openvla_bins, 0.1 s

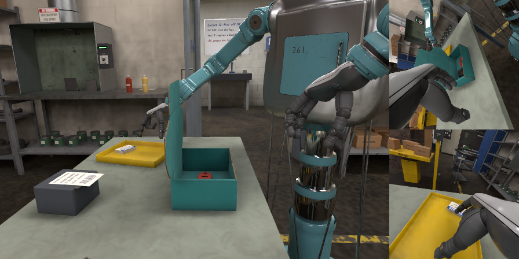R -178 18 1066, -19 97 -15, -87 -10 47, 61, tips 15 -5 125, 15 99 125, 7 44 74. L 219 12 493, -32 95 6, 45 21 -87, 60, tips 15 -10 125, 21 -84 125, 4 -85 125. Base. Camera 370, -2 -97 -25

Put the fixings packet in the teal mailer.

114 127 139 128 132 129 161 128 128 128 128 128 128 128 128 128 128 128 128 128 128 128 159 128 128 128 128 128 128 128 128 128 128 128 128
